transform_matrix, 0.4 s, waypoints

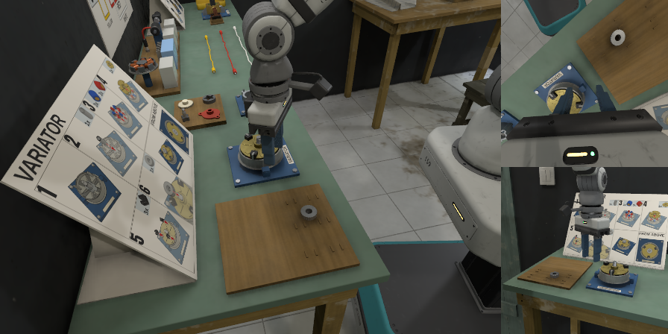R 538 61 79, 0 -1 -100, 31 95 -1, 44. Camera 531 534 451, 9 -75 -66, -100 -4 -9
matrix: -0.950 0.311 -0.004 0.538 0.311 0.950 -0.005 0.061 0.002 -0.006 -1.000 0.079; gripper: 0.044

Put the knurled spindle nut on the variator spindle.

matrix: -0.986 -0.165 -0.005 0.485 -0.165 0.986 -0.004 0.151 0.006 -0.003 -1.000 0.055
